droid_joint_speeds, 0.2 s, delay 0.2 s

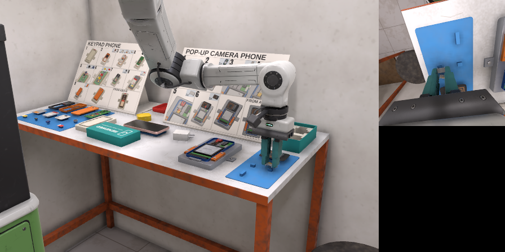R joints -30 47 102 111 -45 -96 -82, 575 -231 29, 0 1 -100, 3 100 1, 18. Torso joints 485. Base. Camera -297 -547 432, 79 52 -32, 55 -84 -1

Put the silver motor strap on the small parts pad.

[0.00, -0.01, 0.01, -0.02, 0.01, 0.02, 0.01, 1.00, 0.000, 0.000, 0.000, 0.00]
